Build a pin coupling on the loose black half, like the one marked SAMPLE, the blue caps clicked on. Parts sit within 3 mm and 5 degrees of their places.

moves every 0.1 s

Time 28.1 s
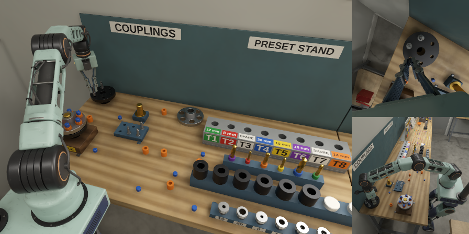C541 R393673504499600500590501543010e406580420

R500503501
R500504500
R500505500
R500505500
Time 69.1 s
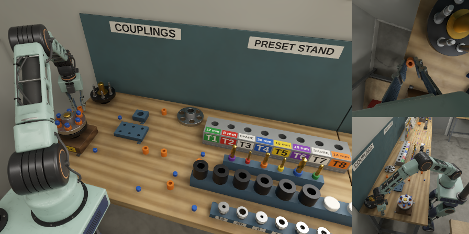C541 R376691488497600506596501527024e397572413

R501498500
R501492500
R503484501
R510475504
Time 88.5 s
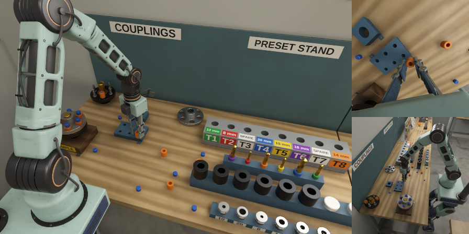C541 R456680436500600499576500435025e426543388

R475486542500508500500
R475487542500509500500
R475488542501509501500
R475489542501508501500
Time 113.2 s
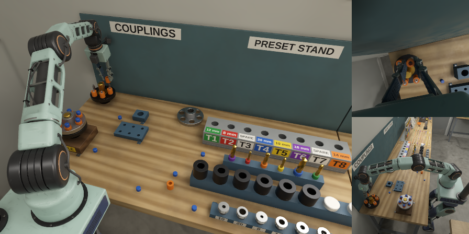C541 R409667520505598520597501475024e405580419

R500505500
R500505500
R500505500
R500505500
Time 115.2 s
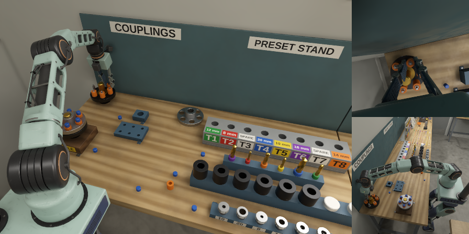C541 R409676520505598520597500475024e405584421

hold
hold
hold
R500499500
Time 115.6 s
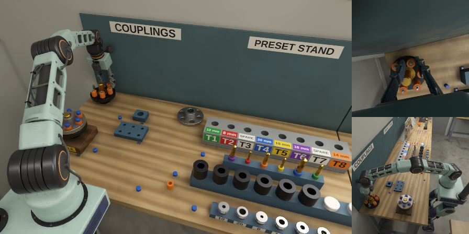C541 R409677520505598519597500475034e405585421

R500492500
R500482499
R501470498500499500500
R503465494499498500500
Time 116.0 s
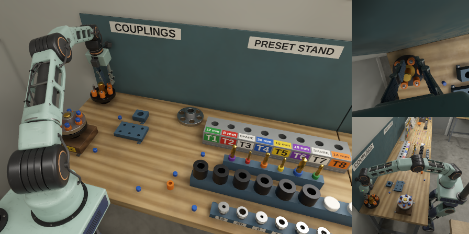C541 R409669519505598520597500475034e405581420

R512471480499498500500
R521484464499497500507e502455474
R525492455500497500500
R526497455499497500500
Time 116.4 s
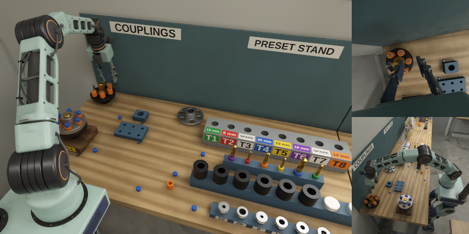C541 R417660506504598520598500480041e407563409

R526502455498497500500
R526504455498497500500
R526504455499497500500
R527504454499497500500
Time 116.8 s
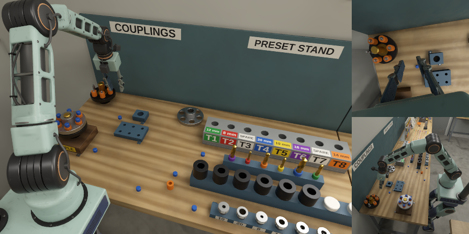C541 R427661489503598519599500484042e413550397

R526505455498498500500
R525506455498498500500
R525506456498497500500
R526506455498497500500
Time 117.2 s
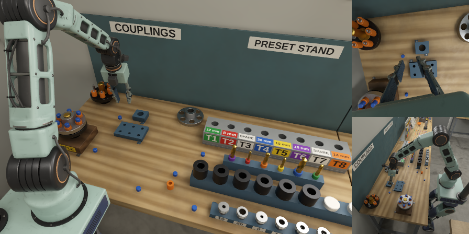C541 R440664467502598518599500489042e419542386

R526507455498497500500
R526507456499497500500
R526507456499497500500
R526507456499497500500
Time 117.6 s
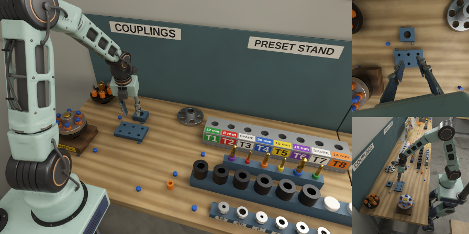C541 R452667447501598518600500493042e425537377

R526508456498497500500
R525508456498497500500
R525509456499497500500
R525509456499498500500
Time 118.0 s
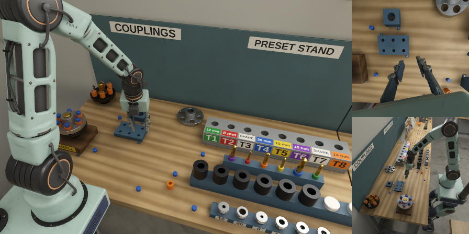C541 R463670428500599517600501498042e431534369

R526509455499498500500
R526509456499497500500
R526510456498497499500
R526510457498497499500
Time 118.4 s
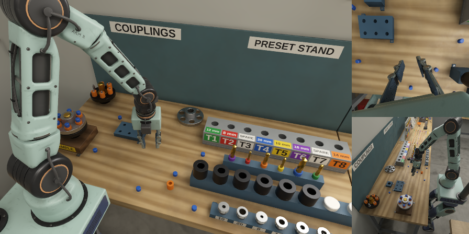C541 R475674408499599516600501502041e437533363

R525511457499497500500
R525511457499497500500
R524512458499497499500
R522512461499497499500
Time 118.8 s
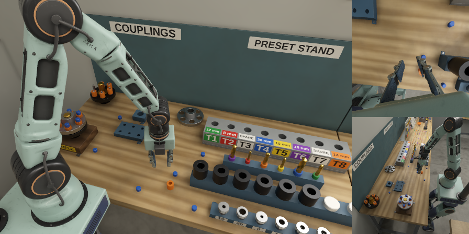C541 R486679389498599515600501506041e446535359

R517510469498497500500
R514509476e513505500
R509508484e510505501
R506506491e508503500
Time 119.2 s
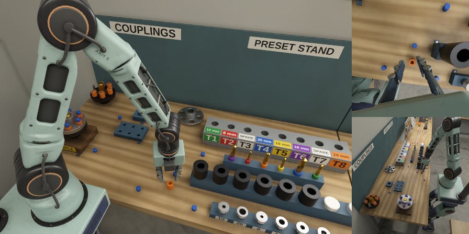C541 R492683378498599514600501509042e452537358

R503503496e504502500
Re501501501
hold
R500500500
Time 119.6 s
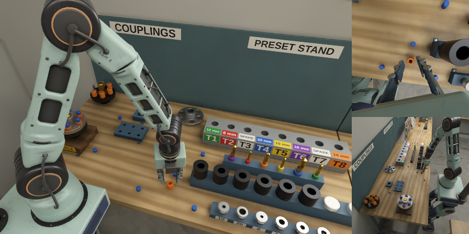C541 R493684377498599514600501509042e454537358

R500501500
R500506500
R500511500
R500514500
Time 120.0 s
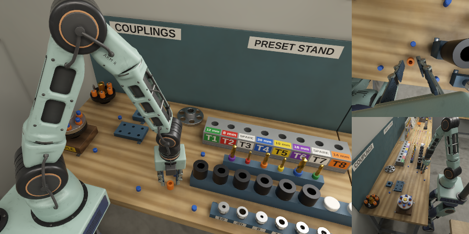C541 R493687377498599514600501509041e456539358

R500514500
R500508500
R500503500
hold
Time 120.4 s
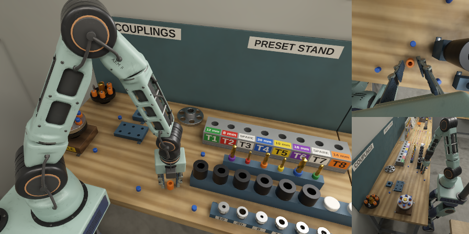C541 R493690377498599514600501509042e460541359

hold
R500500500500499500474
hold
hold
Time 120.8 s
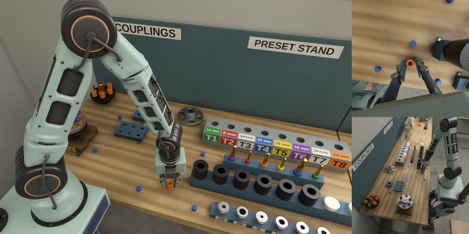C541 R493691377498599514600501510025e460541359

hold
hold
hold
R499499501
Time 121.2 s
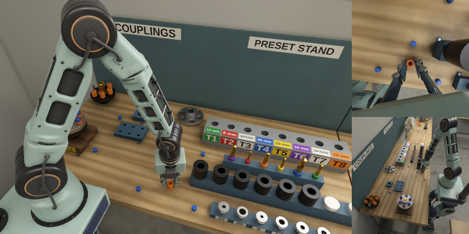C541 R493690377498599514600501510025e460541359

R496496505
R491492512
R483488522500499500500
R476486532500497500500
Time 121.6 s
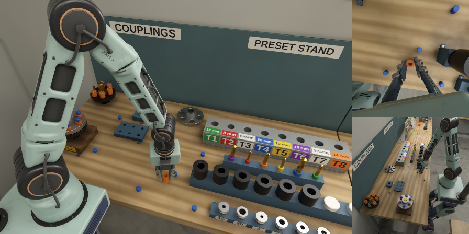C541 R487686385498599513599500511025e454538361

R472486538500495500500
R470486542501494500500
R469486543501494501500
R469487542500494501500
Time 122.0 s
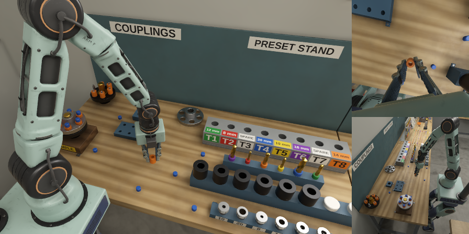C541 R474680403497599513598500520025e442535365

R469487543500493500500
R468488543501493500500
R468488543501494501500
R469488543501494501500
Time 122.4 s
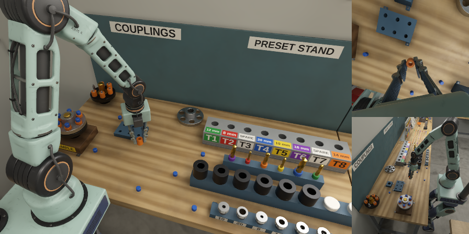C541 R460675421496599513596500529025e434535369

R469489543501493501500
R468490543500493500500
R468490543500494500500e485505516
R469490543501494500500e486506516
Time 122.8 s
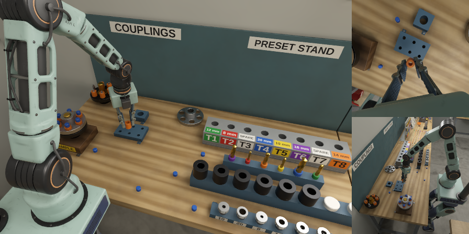C541 R446670440495599512592501539025e428536375

R469490542501493501500e489507517
R469490543501493501500
R468491544501494500500
R468491543501494500500
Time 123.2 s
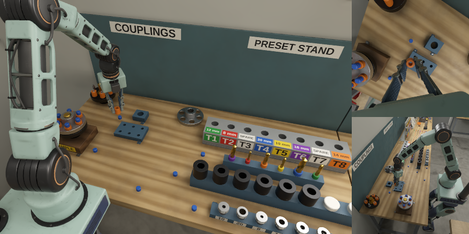C541 R431666459493599511588501548025e422540384

R469491543501494500500
R469492543501494501500
R468493544500493501500
R468493543500493500500
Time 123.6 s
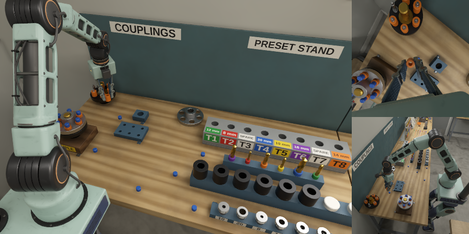C541 R417663478491599510582502557025e418547394

R468493544501494500500
R468494543502494500500
R468495544501494500500
R468497544501494500500
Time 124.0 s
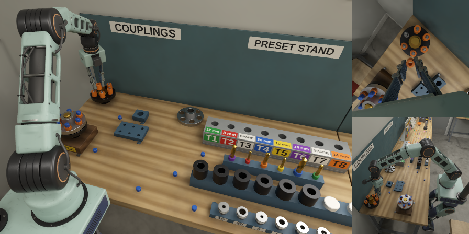C541 R403660497491599509577501564025e413559406

R470499543501494501500
R472501540501494501500
R478507532502494500500
R484511523502496500500
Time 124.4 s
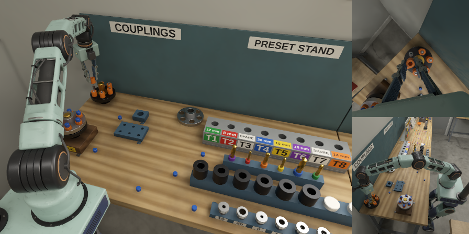C541 R392662512490599508571501571025e408578419

R491511513501498501500
R497510505
R500506501
hold
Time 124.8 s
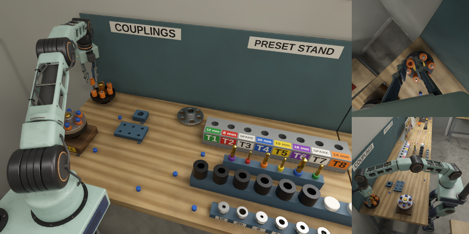C541 R390666514489599509570501571025e408585422

hold
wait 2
R500502500
R500503501
R500504501
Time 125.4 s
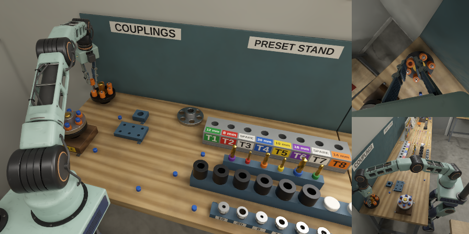C541 R390667515489599509570501571025e408585422

R500504500
R500505500
R500505500
R500505500
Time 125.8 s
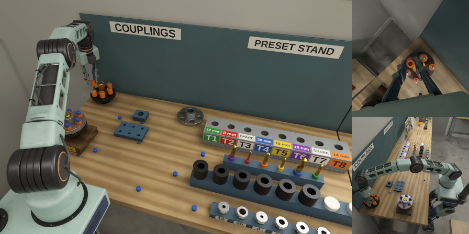C541 R390669515489599509570501571025e408586422

R500505499
R500506499
R500506500
R499507500
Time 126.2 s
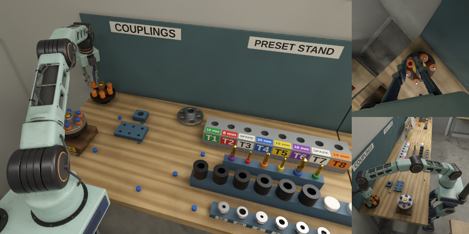C541 R390671515489599509570501571025e408586422

R500505500
R500505500
R500505500
R500505500
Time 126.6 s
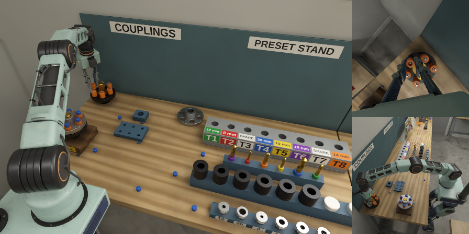C541 R390673515489599509570501571025e407587422

R500505500
R500505500
R500505500
R500505500
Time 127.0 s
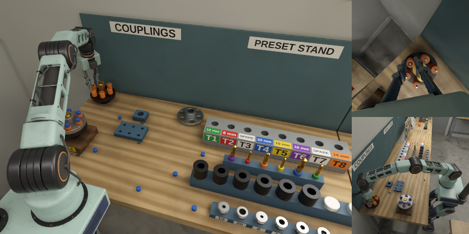C541 R390676515489599509570501571025e408587423

R500505500
hold
hold
R500501500500500500510
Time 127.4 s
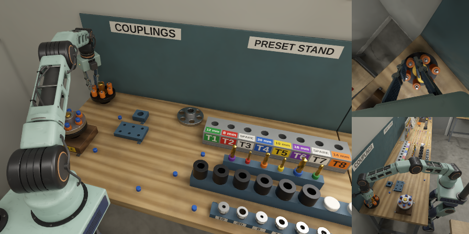C541 R390677515489599509570501571025e408588423

R500501500500500500509
hold
hold
R500496500
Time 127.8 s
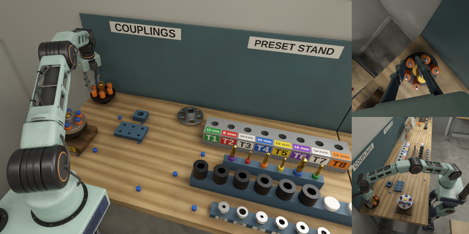C541 R390677514489599509570501571034e408588423

R499489500
R500477500500501500500
R502465499500503500500
R513465496499505500500
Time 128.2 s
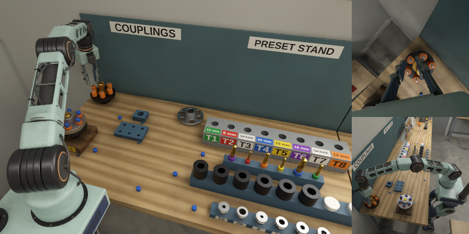C541 R391665514489599510572501569034e408584421

R531475490499506499500
R545488486499507499538
R550495484499507500500e517475487
R549500484499507500500
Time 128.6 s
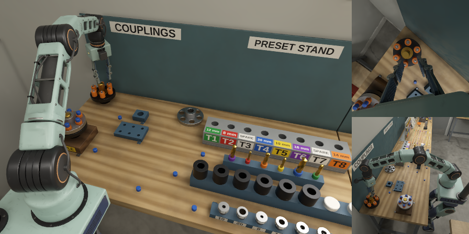C541 R410660508491599509579501561051e414573416

R549502484499508499500
R551503484499508499500
R551504484499507499500
R549505484499507499500
